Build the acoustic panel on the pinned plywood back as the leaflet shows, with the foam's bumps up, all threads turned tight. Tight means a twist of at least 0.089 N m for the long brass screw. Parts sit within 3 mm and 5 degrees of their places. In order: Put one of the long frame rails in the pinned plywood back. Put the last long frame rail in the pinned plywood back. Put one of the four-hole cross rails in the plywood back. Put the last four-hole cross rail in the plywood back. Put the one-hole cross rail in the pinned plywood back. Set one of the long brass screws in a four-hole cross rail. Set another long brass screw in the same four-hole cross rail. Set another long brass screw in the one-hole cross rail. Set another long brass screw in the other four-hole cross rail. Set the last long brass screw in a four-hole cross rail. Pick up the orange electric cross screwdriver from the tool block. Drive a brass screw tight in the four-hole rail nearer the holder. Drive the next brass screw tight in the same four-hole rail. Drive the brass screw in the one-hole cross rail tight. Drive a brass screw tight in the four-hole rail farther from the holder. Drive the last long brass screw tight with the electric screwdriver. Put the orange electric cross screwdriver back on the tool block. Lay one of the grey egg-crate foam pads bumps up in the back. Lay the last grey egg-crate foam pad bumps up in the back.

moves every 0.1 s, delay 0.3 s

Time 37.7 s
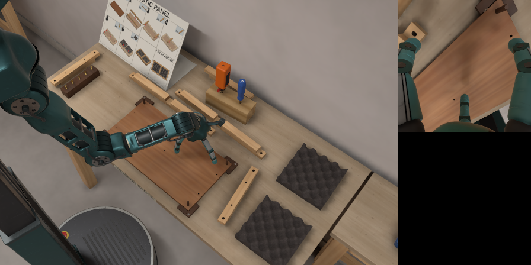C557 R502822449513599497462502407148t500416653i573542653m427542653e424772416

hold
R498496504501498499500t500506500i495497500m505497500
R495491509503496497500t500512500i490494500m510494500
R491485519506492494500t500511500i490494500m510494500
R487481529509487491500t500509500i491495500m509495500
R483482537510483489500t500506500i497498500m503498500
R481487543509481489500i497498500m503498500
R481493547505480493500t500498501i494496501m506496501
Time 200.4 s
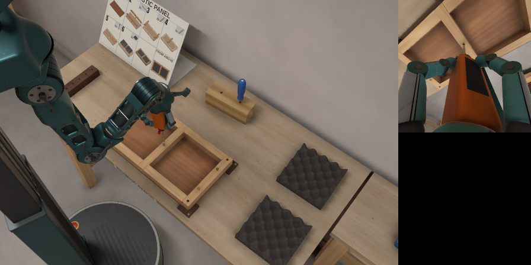C557 R469788452501600496474497404039t500476650i525514652m473515652e417772418

R500506499
R500506499500500501500
R500504499
R500502500
R499503500
R499503500
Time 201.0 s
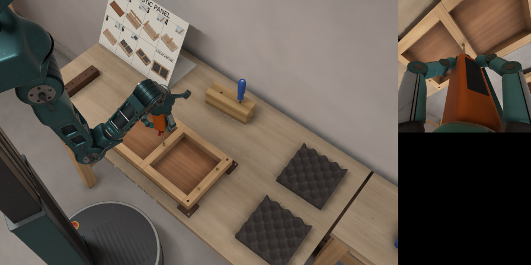C557 R470790452500600496474496404039t500476650i525514652m473515652e416772418

R500504500
R500506500
R500508500
hold
R500508500
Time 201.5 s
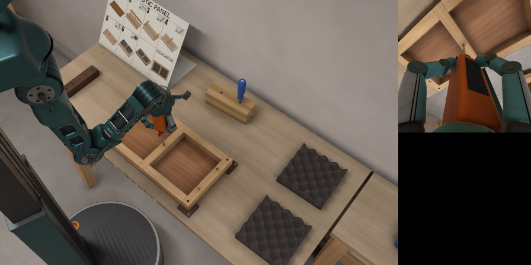C557 R469791452500600497474497404039t500477650i525514652m473515652e416772417

R500509500
hold
R500509499
R500509500
R500509500500500501500
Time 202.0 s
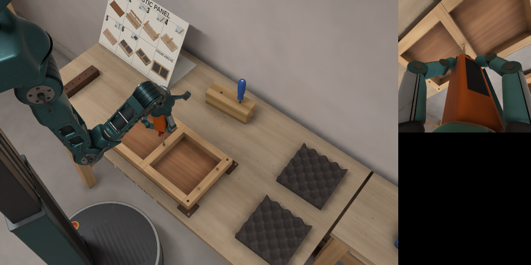C557 R470791452500600497474497404039t500477650i525514652m473515651e415772417

R500510500
hold
R499510500
hold
R500510500
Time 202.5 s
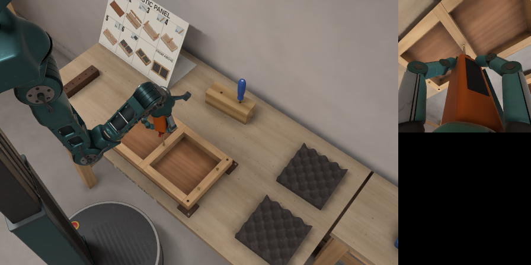C557 R470792452500600497474497404039t500477650i525514652m473515651e415772417

R500510500
hold
R499510500
R500510500
R500510500
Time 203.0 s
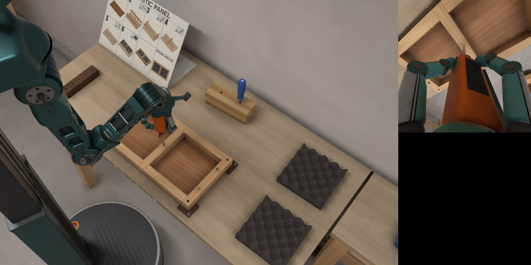C557 R470793452500600497474497404039t500477650i525514652m473515651e415772417

R500510500
hold
hold
R499509500
hold
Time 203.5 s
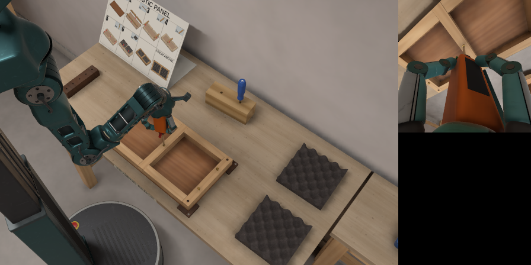C557 R470793452500600497474497404039t500477650i525514652m473515651e415772417

hold
hold
hold
hold
hold
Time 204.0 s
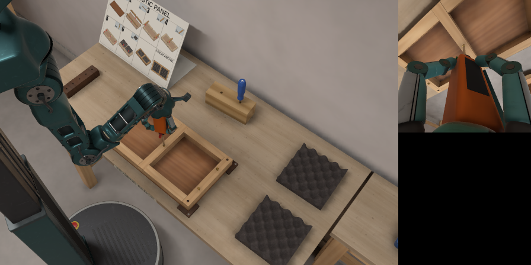C557 R470794452500600497474497403039t500477650i525515652m473515651e414772417

hold
R499504500
R499501499
R500499500500501501500
R500498500500499500500
R499498500500498500500
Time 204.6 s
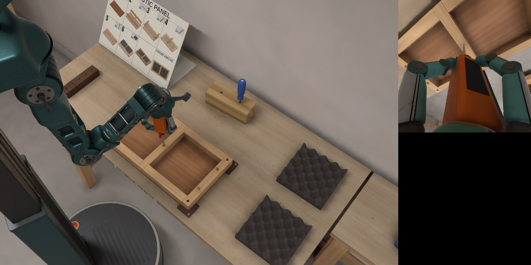C557 R470793452500600497476497403039t500477650i525515652m474515651e414772417

R499498500500497500500
R500495500500497500500
R501492499500498500500
R503487498500501500500
R506484495500504500500
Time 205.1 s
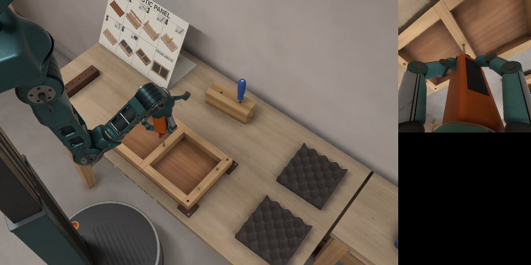C557 R469793452500600497480497402039t500477650i525515652m473515652e415772417

R514485490500509500500
R521489485500514499500
R525492481500517499500
R527493479500518499500
R529494476500518500500
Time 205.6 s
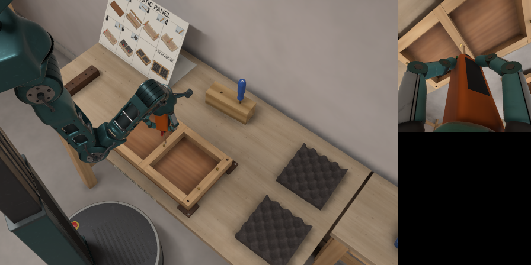C557 R473787450500600497475497403039t500477650i525515652m473515652e420771418

R530495472500517500500
R532497468500517500500
R532498465501518500500
R530499462500518500500
R526500461499517500500
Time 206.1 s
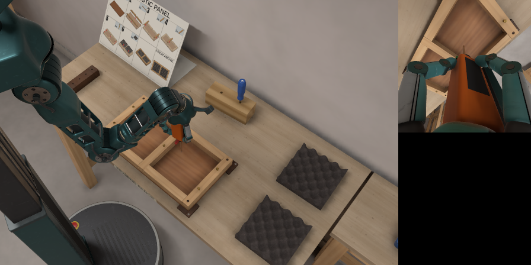C557 R488784437499600497445497416039t500477650i525515652m473515652e429769417

R516502461498517500500
R505505464498516500500
R498508472498512500500
R496508481499508500500
R498505491
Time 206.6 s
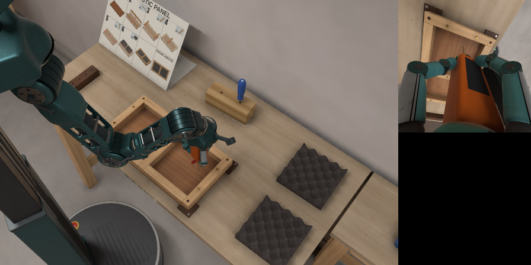C557 R502784417497600498421497439039t500477650i525515652m473515652e438767411

R499501497499501499500
hold
R500499501
R500500501
R500503500500500501500
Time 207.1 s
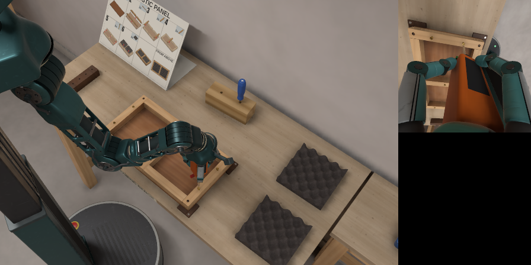C557 R501788407497600497413496451039t500477650i525515652m473515652e435768409

R500506500
R501505500
R500503501
R500502500
R499503500
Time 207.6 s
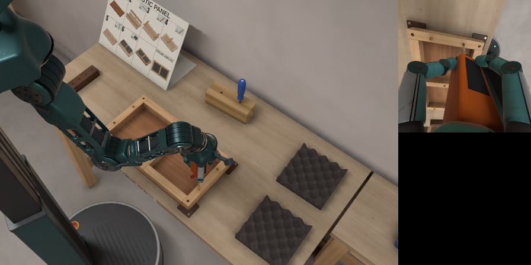C557 R502789407497600497413496451039t500477650i525515652m473515652e434768409

R499504500
R500504500
R500506500
R500508500
hold
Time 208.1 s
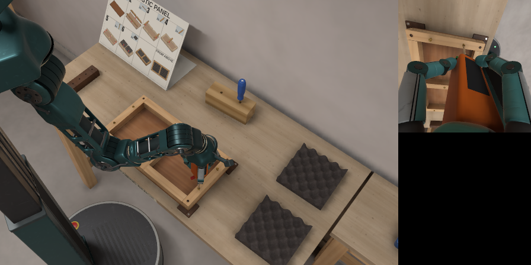C557 R502791407497600497413496451039t500477650i525515652m473515651e433768409

R499508500
R499509500
hold
R499509501
R500509501
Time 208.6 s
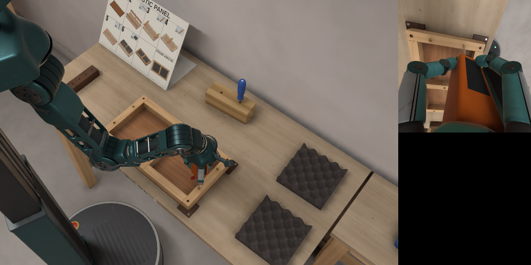C557 R502791407497600496413496450039t500477650i525515652m473515651e433768409

R500510500
hold
hold
R499510501
hold
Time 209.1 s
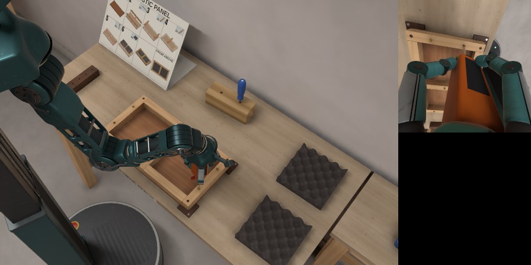C557 R502792407498600496413496450039t500477650i525515652m474515651e433768409

R499510500
R499510500
hold
R499510500
R499510500
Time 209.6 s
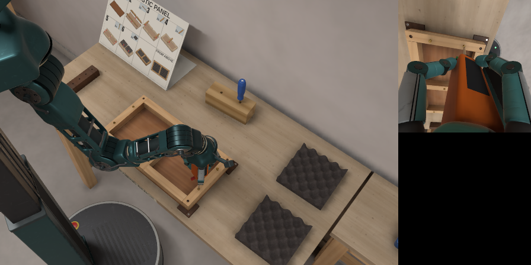C557 R502792407498600496413496451039t500477650i525515652m474515651e433768410

R499510501
R499510501
hold
hold
hold
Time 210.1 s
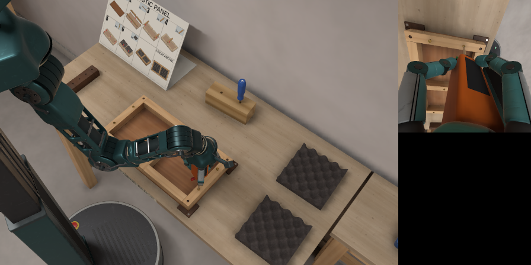C557 R502793407498600496413496451039t500477650i525515652m474515651e433768410

hold
hold
hold
hold
hold
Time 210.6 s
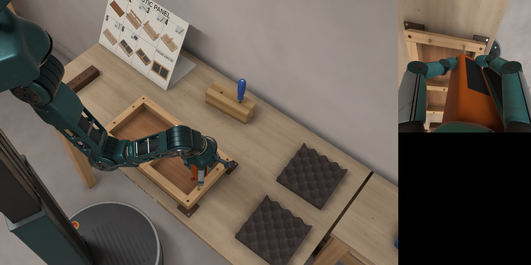C557 R502794407497600496413496451039t500477650i525515652m474515651e432769410

hold
hold
R499504501
R499501500
R499500500500501501500
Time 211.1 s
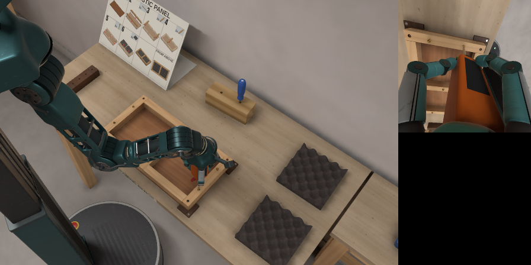C557 R502794407498600496414496449039t500477650i525515652m474515651e432769410

R499499501500499500500
R499498501500498500500
R500498500500497500500
R500495500500497500500
R500491501501498500500
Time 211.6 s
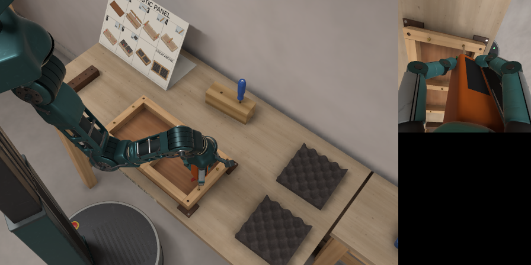C557 R502793408497600496416495447039t500477650i525515652m474515651e432769409

R502485502
R506481505
R516484516500502499500
R527490527499504499500
R530495534499505500500
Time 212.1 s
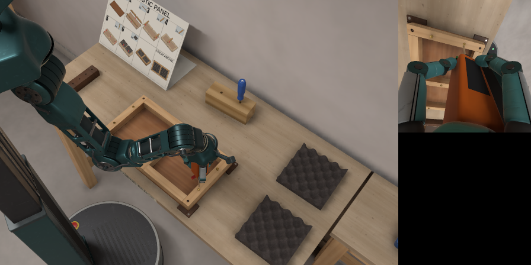C557 R502789408497600497418496443039t500477650i525515652m473515651e435768409

R528498535499505500500
R519503527499503499500
R510507517
R504505507500501499500
hold
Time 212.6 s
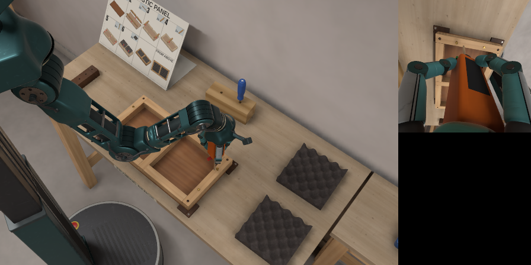C557 R516786423497600495414495450039t500477650i525515652m473515651e446763414

hold
R500499500
hold
hold
hold
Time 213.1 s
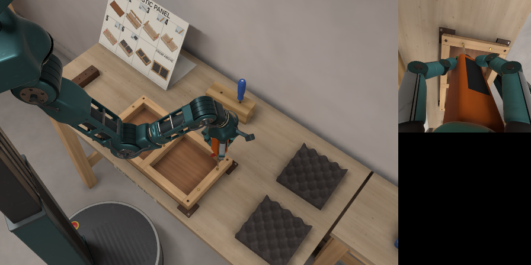C557 R518788426498600495413496451039t500477650i525515652m473515651e447762417

R499498501
hold
hold
hold
R500503499501500500500
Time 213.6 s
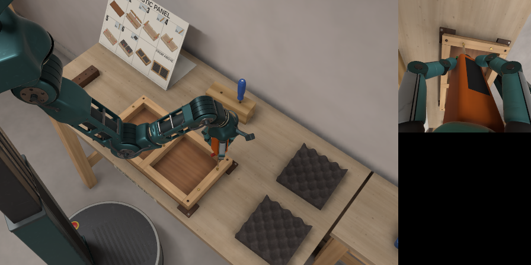C557 R518787427498600495413496450039t500477650i525515652m473515651e447762417

R500507498
R500506499
R500503500
R500503500
R499503500
R499503500
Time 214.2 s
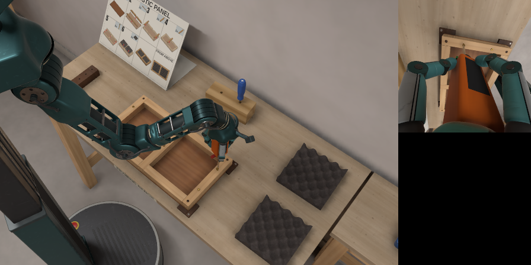C557 R518790426498600496413496451039t500477650i525515652m473515651e446763416

R500504500
R500506500
R500508500
hold
R499508500
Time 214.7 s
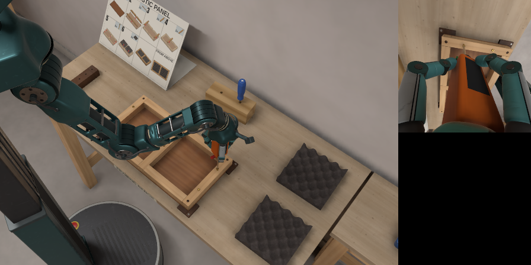C557 R518791426498600496413496450039t500477650i525515652m473515651e446763416

R499509500
hold
R499509500
R500509501
R500509501
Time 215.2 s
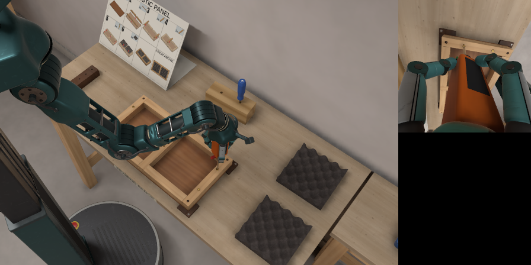C557 R518791426498600496413497450039t500477650i525515652m474515651e446763416

R500510500500500501500
hold
R499510500
hold
R499510500
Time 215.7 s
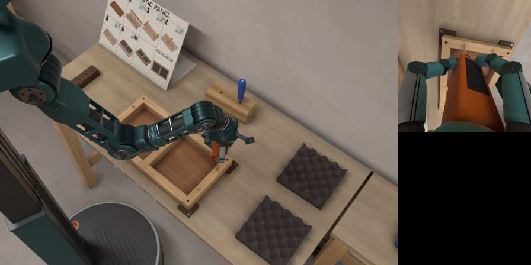C557 R518792426498600496413497450039t500477650i525515652m474515651e446763416

hold
R499510500
hold
R499510500
hold
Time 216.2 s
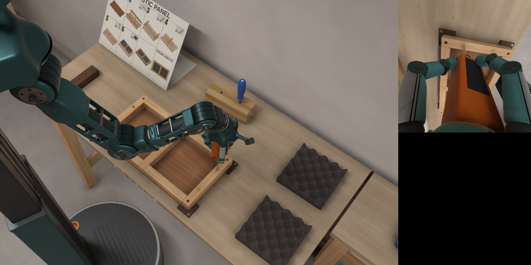C557 R518792426498600496413496450039t500477650i525515652m474515651e445763416

R499510500
hold
hold
hold
R499509500
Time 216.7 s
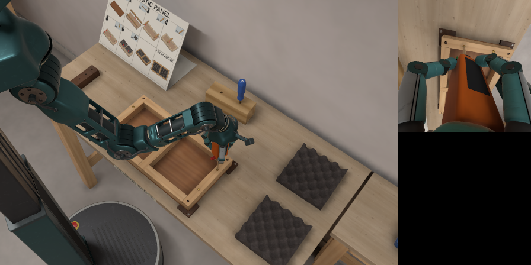C557 R518793426498600496413497450039t500477650i525515652m474515651e445763416

hold
hold
hold
hold
hold
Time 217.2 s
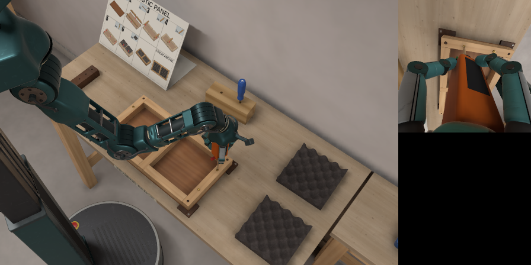C557 R518793426498600496413496450039t500477650i525515652m474515651e445763416

hold
hold
hold
R499504501
R499501501
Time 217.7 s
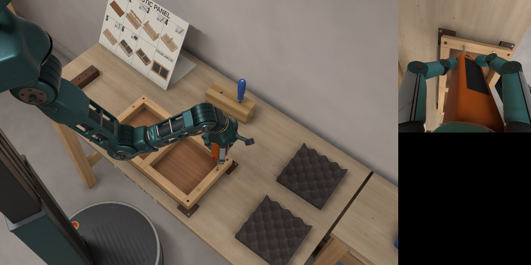C557 R518794426498600496414496449039t500477650i525515652m474515651e445763416

R499499501500501500500
R499498501500499500500
R499498500500498500500
R500498500500497500500
R500495500500498500500
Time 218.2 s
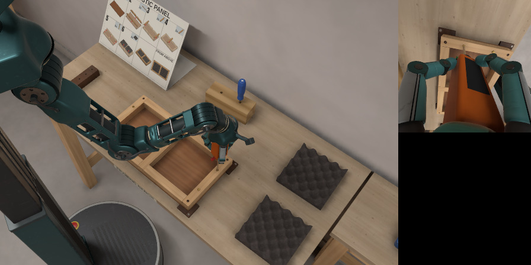C557 R518793426498600496415496448039t500477650i525515652m474515651e445763416

R500491501500498500500
R499486505
R499484513500499500500
R498485528500498500500
R498488541500496500500
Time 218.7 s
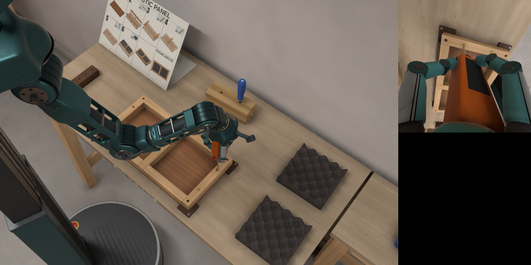C557 R518791427498600496418496443039t500477650i525515652m474515651e446763416

R498491549500496500500
R499492552500496500500
R500493552501495500500
R501494551501495500500
R502496551501495500500
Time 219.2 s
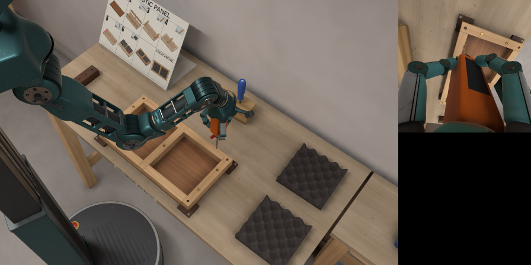C557 R518785446498600496421496439039t500477650i525515652m474515651e449760423

R502497552501495500500t500524488i462479475m537480477
R502498552500494500500
R502499552499494499500
R504499552500494499500
R506498551500494499500
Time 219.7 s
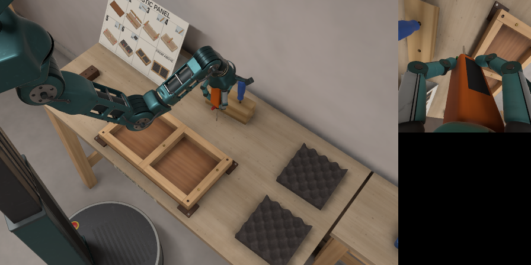C557 R519783475498600496427495431039t500477650i525515652m474515651e454754437

R508498548501495499500
R510500543501496499500
R508504531501497499500
R505506519
R502505508
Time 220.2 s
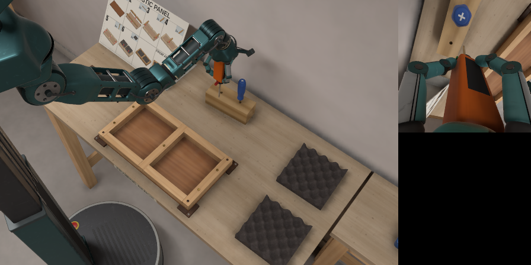C557 R522783502499600494435495424039t500477650i525515652m474515651e459742452

R502500501
hold
hold
hold
hold
